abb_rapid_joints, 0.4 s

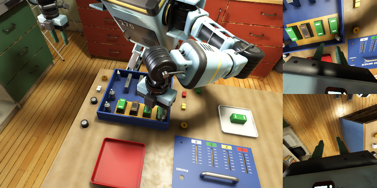R joints 135 50 -88 121 -76 95 -127, 428 -202 949, 0 1 -100, -33 94 1, 42. L joints 122 63 -77 102 92 -103 40, 503 370 930, -1 1 -100, -2 100 2, 37. Torso joints 333. Base. Camera 815 520 1420, -54 -36 -76, -57 82 2
T_ROB_R: MoveAbsJ [135.1,49.7,-88.0,121.3,-76.3,95.2,-126.6], vmax, fine, tool0;
T_ROB_R: g_MoveTo 42.1;
T_ROB_L: MoveAbsJ [121.6,62.9,-76.8,102.3,92.1,-103.3,40.5], vmax, fine, tool0;
T_ROB_L: g_MoveTo 37.4;
Set_torso [333.1];
Set_base [0.0,0.0,0.0];

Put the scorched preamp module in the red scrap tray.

T_ROB_R: MoveAbsJ [134.8,49.7,-88.2,121.3,-76.5,95.0,-126.7], vmax, fine, tool0;
T_ROB_L: MoveAbsJ [122.1,56.7,-78.2,107.9,94.1,-102.0,69.9], vmax, fine, tool0;
Set_torso [335.0];
Set_base [-0.1,0.1,0.0];
